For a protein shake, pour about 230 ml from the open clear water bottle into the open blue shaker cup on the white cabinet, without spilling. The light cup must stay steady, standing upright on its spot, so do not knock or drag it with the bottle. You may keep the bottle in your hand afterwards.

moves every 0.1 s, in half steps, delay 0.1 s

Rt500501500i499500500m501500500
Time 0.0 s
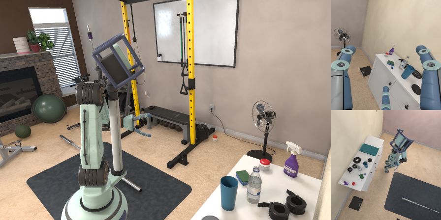C522 R467634529599509512511516402142t500418647i571541647m429541647e415565463

R497488504503500501500t500505500i496498500m504498500
R493468512505498502500
R484440521508496503500
R477414531512496503500t500506502i492495503m508495503
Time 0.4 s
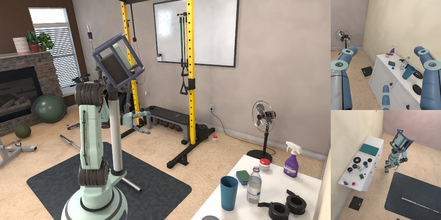C522 R466630531599510513511519402138t500423647i567539647m433539647e415565461

R475400535515496504500t500501500i500499500m500499500
R475396535515494504500t500505501i492495502m508495502
R474394533515492504500t500498499i502502499m498502499
R472394529517492503500t500504501i494497501m506497501
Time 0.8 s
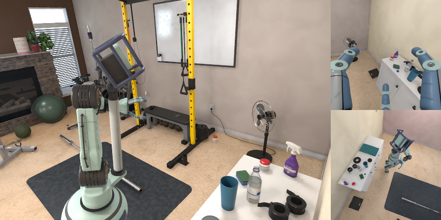C522 R460608539598512518514530406127t500427648i562535649m438535649e415564452

R473394526517492503500t500497499i504503498m496503498
R473392526515490504500m496502498
R474390524516490506500
R473392522518490505500
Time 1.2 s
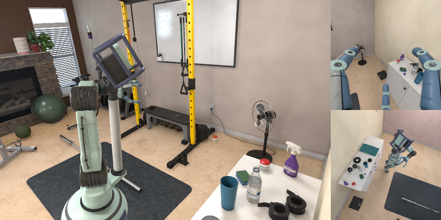C522 R454584545596514526518541411133t500425647i564537647m436537647e415564446

R475394521517490503500
R475390521517488503500
R476392518516488501500
R477394518516490501500
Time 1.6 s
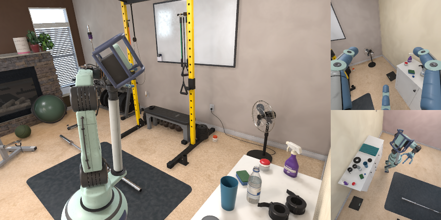C522 R447558550592514536523554419135t500424647i565538647m434538646e415564446

R477392518519490502500
R478392515519488502500
R478392509521488501500
R479390502523488502500
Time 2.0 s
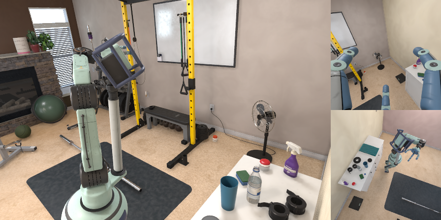C522 R443537553589512544527564428135t500424647i565538647m434538646e413564450

R480390492524488504500
R484392481527486505500
R491396462529486508500
R498404445529486510500
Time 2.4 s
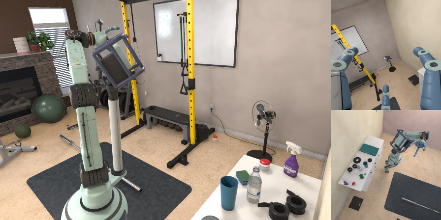C522 R439513550584507554529577444135t500424647i565538647m434538646e411564455

R507414432531486514500
R520426422531486518500
R535440416530488521500
R550454416527490524500
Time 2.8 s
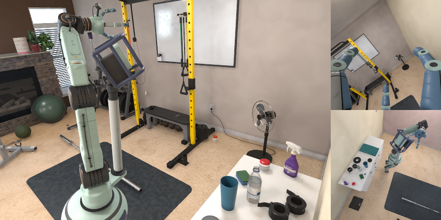C522 R441495535577505563523591465135t500424647i565538647m434538646e411564452

R566468417526494527500
R578482422524498526500
R587494427520504528500
R591508436516510528500
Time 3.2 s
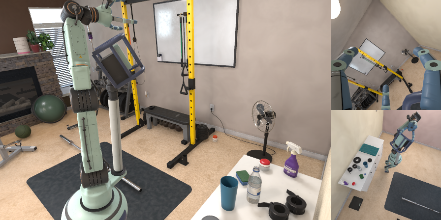C522 R457489518574508567504599484135t500424647i565538647m434538646e416564444

R591520445510516526500
R592528447508520525500
R591538449505520524500
R587548451501520524500
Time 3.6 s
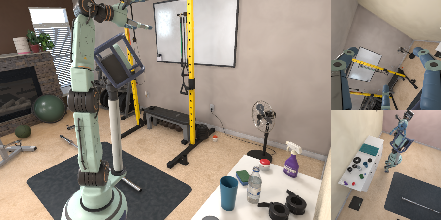C522 R477494506578518559483598493135t500424647i565538647m434538646e417564442

R582560454496522524500
R577568458494522525500
R574572460494520525500
R574578460494518525500
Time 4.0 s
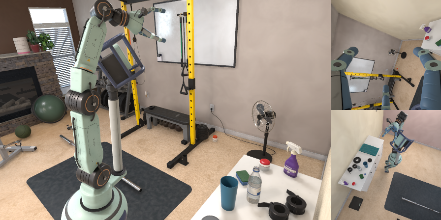C522 R495507495582534547464593495135t500424647i565538647m434538646e416564441

R570582462494518525500
R565584464493518523500
R564586467491516522500
R563588469491514522500
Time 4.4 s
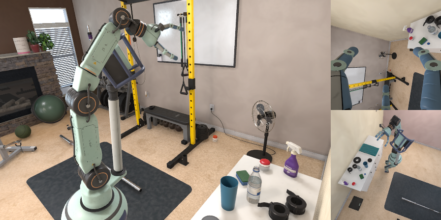C522 R512528486579552533446584497135t500424647i565538647m434538646e415564441

R561590475489514519500
R561592479488514517500
R560594482487512515500
R559594485485510514500
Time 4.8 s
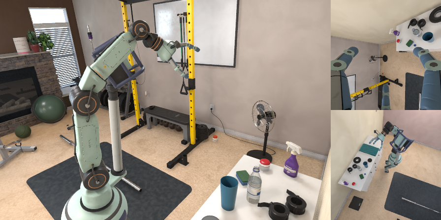C522 R523546482574563523436577496135t500424647i565538647m434538646e417564442

R558594487483510511500
R557594490483508511500
R556596488482506509500
R558596487482506509500
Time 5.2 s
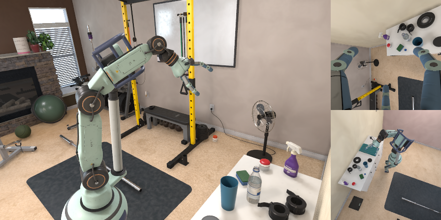C522 R536567478569571510429570491135t500424647i565538647m434538646e421565444

R556596488480504510500
R556598488479502508500
R554598487479502508500
R552596488479502508500
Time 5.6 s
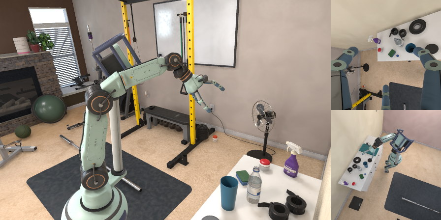C522 R548589475565576497425564483135t500424647i565538647m434538646e429566447

R553598490478500509500
R553600490476498510500
R552602493474498510500
R550602498473496509500
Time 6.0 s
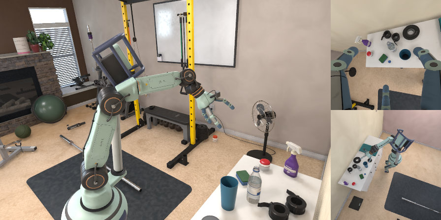C522 R561614472559579482420552471135t500424647i565538647m434538646e443572453

R549604505469494509500
R546602509467494509500
R545604511466494508500
R544604512466492508500
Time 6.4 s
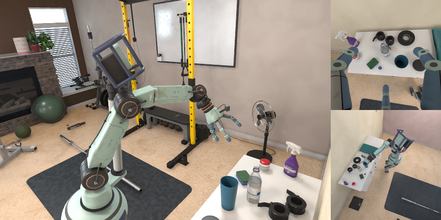C522 R571636473555576465419538456135t500424647i565538647m434538646e458580461

R541604516463490507500
R539602517462490505500
R536602514462492505500
R534598510461492503500
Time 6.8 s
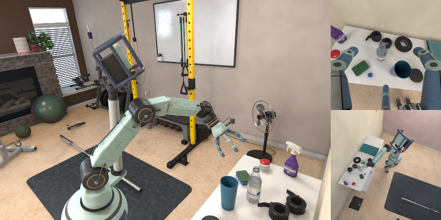C522 R580659476554567449421520442135t500424647i565538647m434538646e471594471

R530596508463490502500
R527586505466490503500
R518566500474492501500
R511544499482496500500
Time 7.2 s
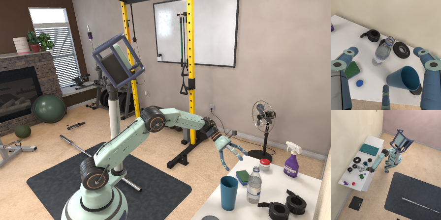C522 R586677477557554438425503434135t500424647i565538647m434538646e480608478

R505522497491498500500
R502508499
hold
hold
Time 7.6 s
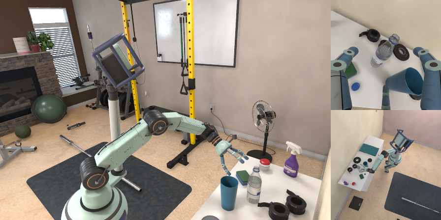C522 R586679477557551436426500433135t500424647i565538647m434538646e481611479

R500502500t500501500i499499500m501499500
R503510496t500513500i490494500m511494500
R505522493i490494500
R509542487496500495500t500510500i490494500m510494500
R515558480490500494500t500505500i496498500m504497500
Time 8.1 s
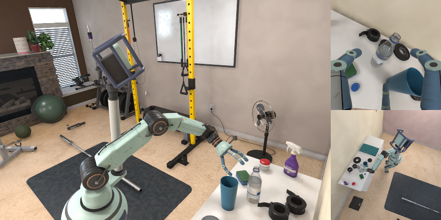C522 R587682476557551436426500433116t500434647i558534647m443533647e482612479

R519568475484498490500t500498500i498499500
R522568472479498484500t500500501i490494501m510494501
R524564466475500481500t500501500i499499500m501500500
R526558463473500480500i498498500m503499500
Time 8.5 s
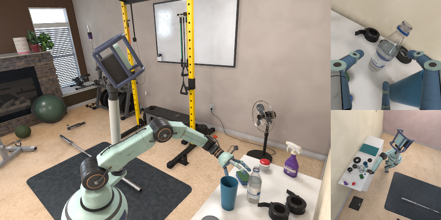C522 R591695471561539431426499433106t500436647i552530647m448529647e487624480

R528548462476498483500t500502499i504502499m496502499
R526532463483498488500
R524518466492498493500
R520510473m499501500
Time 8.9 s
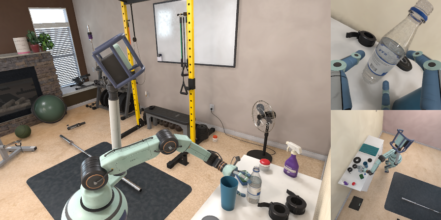C522 R598705461565519427426496433104t500439647i552530647m448530646e493642479

R514506482
R508502489
hold
hold
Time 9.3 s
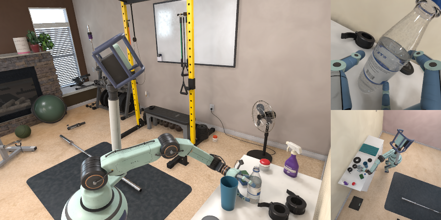C522 R601706458566518427426497433105t500439646i553530646m447530646e494644477

hold
Rt500516500i489494500m511494500
Ri490494501m510494501
Rt500515500i491495501m509495501
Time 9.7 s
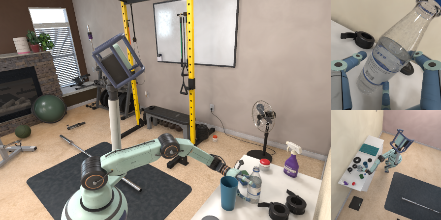C522 R601706458566518427426497432092t500448647i548527647m452527647e494644477

Rt500513500i493496501m507496501
Rt500515498i492496500m508495500
Rt500516497
Rt500517497i494495500m506494500
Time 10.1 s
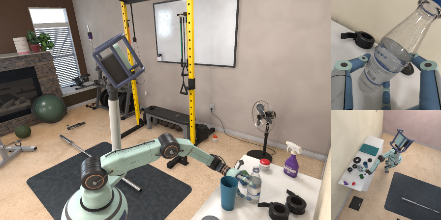C522 R601706458566518427426497432081t500456647i543526647m457527648e494644477

Rt500517496
Rt500517496i495494500m505494500
Ri495493500m505493500
hold
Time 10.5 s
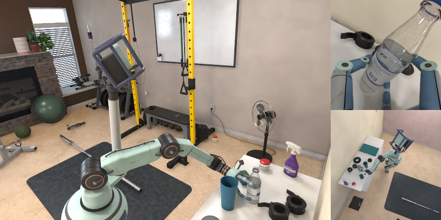C522 R601706458566518427426497432079t500460646i542528648m457528648e494644477

hold
R500490500
R499478503
R498454505
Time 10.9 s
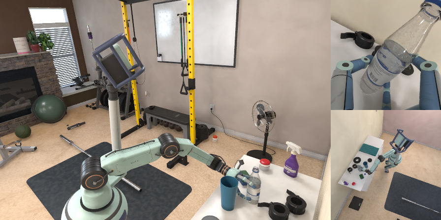C522 R601705458566518427426497432078t500461646i542528648m456528648e494643477

R498436510
R494422519504500498500
R490418529507500497500
R487418542513500496500
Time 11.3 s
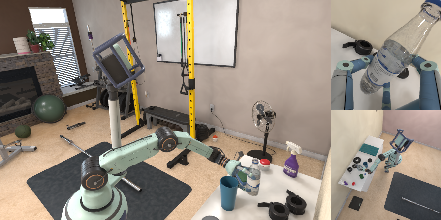C522 R600691461566519428426499432078t500462646i542528648m456528648e492634477

R484424550520500495500
R479434557525500492500
R475444559531500490500
R475456559534500488500
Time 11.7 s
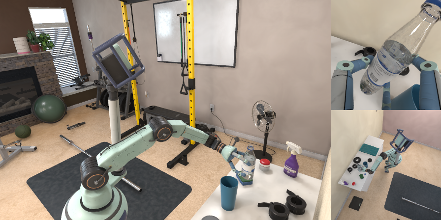C522 R596677472568527431427513433078t500462646i542528648m456528648e486620480

R474468552535500490500
R473482546535500490500
R473490540535500490500
R475498530535500490500
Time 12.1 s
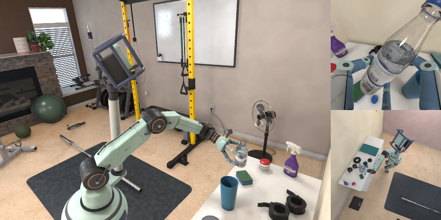C522 R590671484570538440429536440077t500462646i542528648m456528648e480610481

R476506523534498488500
R474512519536498487500
R475518512535498490500
R475524503535500490500
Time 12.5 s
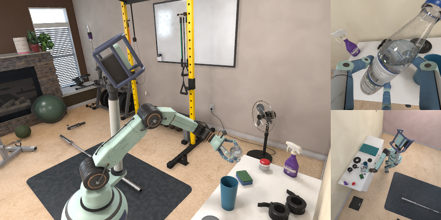C522 R584674489575546452434557451077t500463646i542528648m456528648e475602479

R477526498535500490500
R477528493533498491500
R479528488527498491500
R485524487522500494500
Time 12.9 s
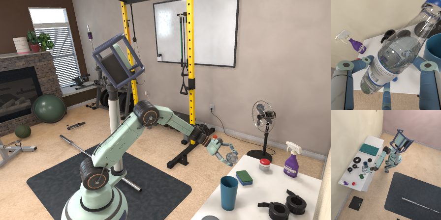C522 R580680488579551465439572467077t500463646i542528648m457529648e471596475

R488520490518500496500
R491512491513500496500
R493506495508500498500
R496502497
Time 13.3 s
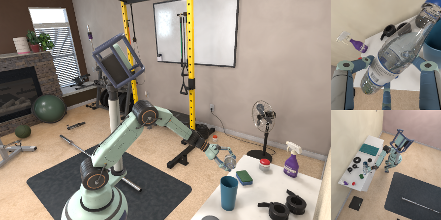C522 R577684486580552472441577475077t500463646i542528648m457529648e471594472

hold
hold
hold
hold
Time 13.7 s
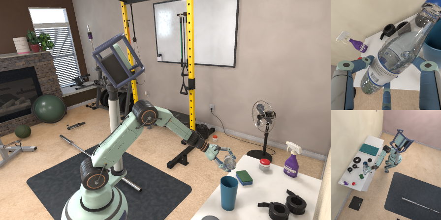C522 R577685486580553472441577476077t500463646i542528648m457529648e471594471

hold
hold
hold
hold
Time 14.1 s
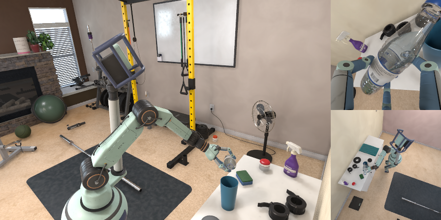C522 R577684486580553472441577476077t500463646i542528648m457529648e471594471

hold
hold
hold
R499496503507500497500
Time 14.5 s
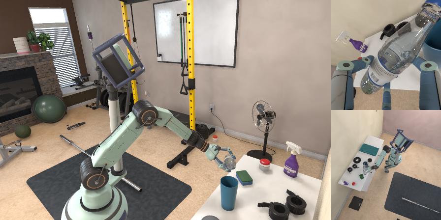C522 R577684486580553472441577476077t500463646i542528648m457529648e471594471

R499494503515500495500
R499492503522500494500
R497492504523500493500
R497490504523500493500
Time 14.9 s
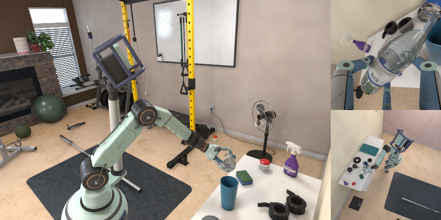C522 R577684487582553478444581486077t500463646i542529648m457529648e470592470

R499488503523500493500
R500484500521500492500
R500484500519500493500
R498490501512500497500
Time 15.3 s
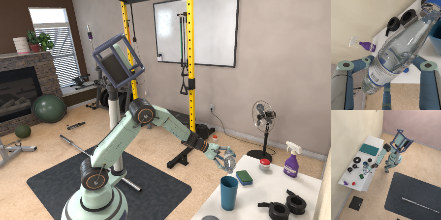C522 R577681488585551487448586499077t500463646i542529648m457529648e468590467

hold
R500496500502500499500
R500494500
R499494498502500499500
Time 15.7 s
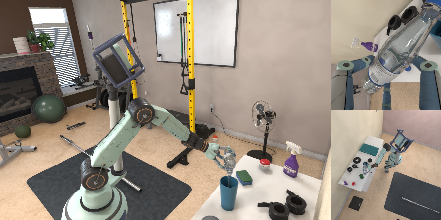C522 R577680488585551489449586503077t500463646i542529648m457529648e468589466

R498496501504500498500
R498496501
R500496500502500499500
R499496498
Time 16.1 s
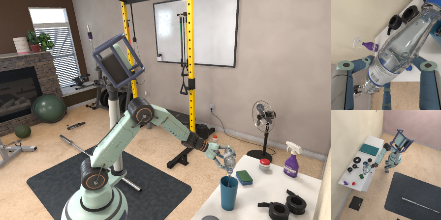C522 R577679488586550490450586505077t500463646i542529648m457529648e467589466

R499496498503500501500
R498496501504500500500
hold
R500498500502498499500
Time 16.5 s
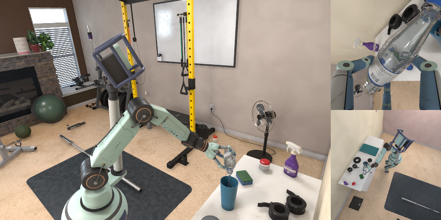C522 R577679488586551491450586507077t500463646i542529648m457529648e467588465

R499496498
R499496498502500499500
R498496501
R498496501504500498500
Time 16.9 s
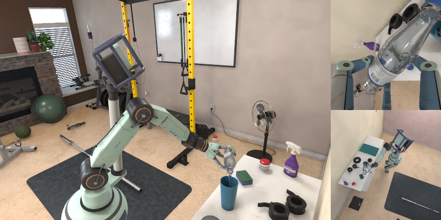C522 R577679488586550492450586507077t500463646i542529648m457529648e467588464

hold
R499496498502500499500
R500496500502500499500
hold
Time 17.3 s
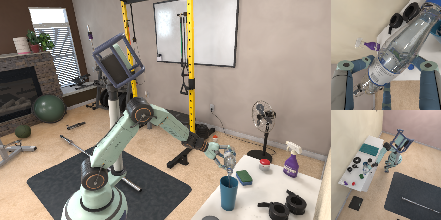C522 R577678488586550493451587509077t500463646i542529648m457529648e466588464

hold
hold
hold
hold
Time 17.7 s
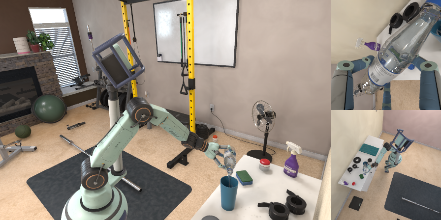C522 R577678488587550493451587509077t500463646i542529648m457529648e466587464

hold
hold
hold
hold
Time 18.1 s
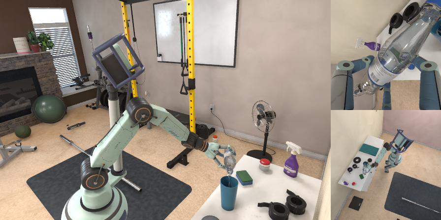C522 R577678488587550493451587509077t500463646i542529648m457529648e466587464

hold
hold
hold
hold
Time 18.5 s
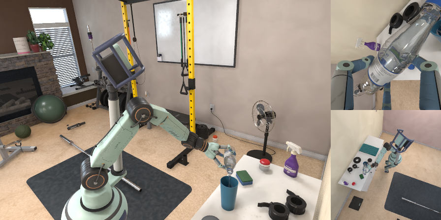C522 R577678488587550493451587509077t500463646i542529648m457529648e466587464

R500496500502500499500
R500496500504500498500
R497496499
R497496499503500501500
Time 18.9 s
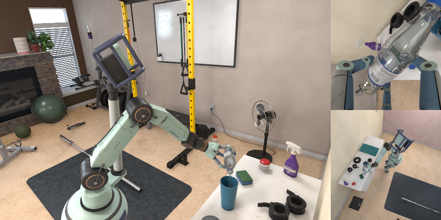C522 R577678488587549494452587511077t500463646i542529648m457529648e466587464

R500496500502500499500
hold
hold
hold
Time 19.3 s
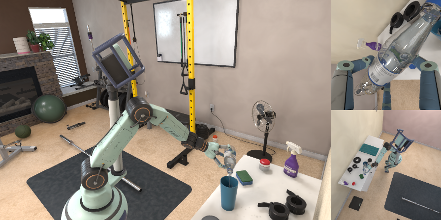C522 R577677488587549494452587512077t500463646i542529648m457529648e466587464

hold
hold
hold
hold
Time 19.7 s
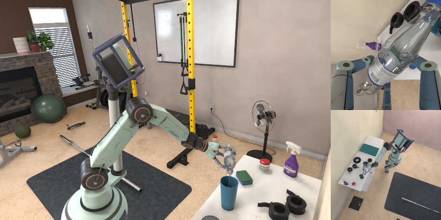C522 R577677488587549494452587512077t500463646i542529648m457529648e466587464

hold
hold
hold
hold
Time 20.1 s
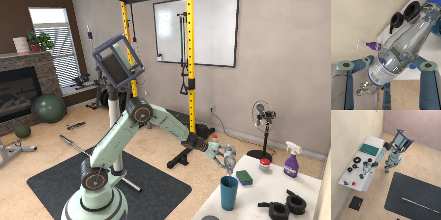C522 R577677488587549494452587512077t500463646i542529648m457529648e466587464

hold
hold
hold
hold
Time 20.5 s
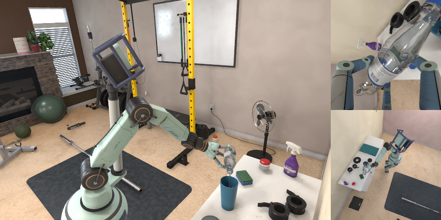C522 R577677488587549494452587512077t500463646i542529648m457529648e466587464

hold
R500504500493500503500
R500512500485500505500
R500518500477500507500
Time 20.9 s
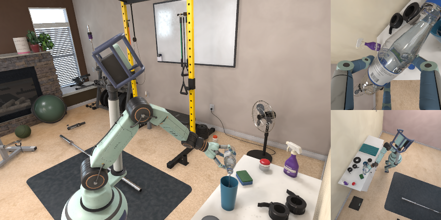C522 R577678488586550492451587508077t500463646i542529648m457529648e466587464

R498522501469500509500
R498524496465502510500
R497522495465500510500
R499518498466496508500
